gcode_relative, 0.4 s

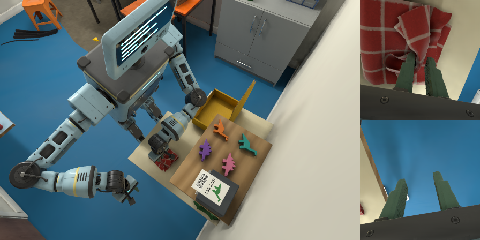R 342 -417 885, 18 0 -98, -1 -100 0, 40. L 306 -185 796, -2 -9 -100, -11 -99 9, 17. Base. Camera 639 -373 1936, -30 35 -89, 80 59 -3

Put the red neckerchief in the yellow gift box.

T2 G91 G1 X0.5 Y-3.7 Z8.5 A-1.2 B0.5 C0.0 S38.9
